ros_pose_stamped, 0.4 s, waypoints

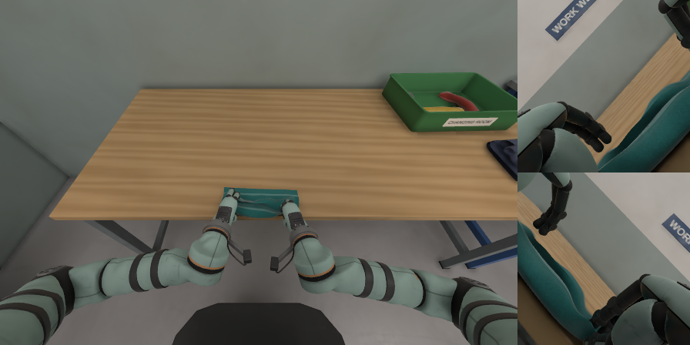R 417 -74 23, 54 8 -84, 83 13 55, 2, tips 12 29 105, 20 43 106, 4 43 107. L 429 69 32, 54 -7 -84, -83 11 -55, 39, tips 13 -13 105, 17 -65 105, 4 -65 105. Base. Head 0 43. Camera 151 0 541, 62 0 -78, 0 -100 0
right_pose: {position: {x: 0.4167, y: -0.0742, z: 0.0234}, orientation: {x: 0.623, y: 0.729, z: 0.215, w: 0.186}}
right_gripper: {position: 0.0018}
right_thumb: {thumb_x: 0.0118, thumb_y: 0.0286, thumb_z: 0.1052}
right_index: {index_x: 0.0197, index_y: 0.0427, index_z: 0.1057}
right_middle: {middle_x: 0.0040, middle_y: 0.0433, middle_z: 0.1068}
left_pose: {position: {x: 0.4291, y: 0.0686, z: 0.0322}, orientation: {x: -0.632, y: 0.720, z: -0.213, w: 0.190}}
left_gripper: {position: 0.0394}
left_thumb: {thumb_x: 0.0127, thumb_y: -0.0131, thumb_z: 0.1047}
left_index: {index_x: 0.0173, index_y: -0.0651, index_z: 0.1052}
left_middle: {middle_x: 0.0035, middle_y: -0.0652, middle_z: 0.1049}
base: {forward: 0.0000, left: 0.0000, turn_left: 0.000}
head: {pan: -0.001, tilt: 0.752}

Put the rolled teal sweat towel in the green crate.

right_pose: {position: {x: 0.4168, y: -0.0741, z: 0.0232}, orientation: {x: 0.623, y: 0.729, z: 0.215, w: 0.186}}
right_gripper: {position: 0.0000}
right_thumb: {thumb_x: 0.0145, thumb_y: 0.0485, thumb_z: 0.0980}
right_index: {index_x: 0.0170, index_y: 0.0317, index_z: 0.1009}
right_middle: {middle_x: 0.0041, middle_y: 0.0347, middle_z: 0.1025}
left_pose: {position: {x: 0.4251, y: 0.0689, z: 0.0294}, orientation: {x: -0.632, y: 0.720, z: -0.213, w: 0.190}}
left_gripper: {position: 0.0273}
left_thumb: {thumb_x: 0.0128, thumb_y: -0.0191, thumb_z: 0.1047}
left_index: {index_x: 0.0173, index_y: -0.0571, index_z: 0.1052}
left_middle: {middle_x: 0.0035, middle_y: -0.0584, middle_z: 0.1049}
base: {forward: -0.0002, left: 0.0000, turn_left: 0.000}
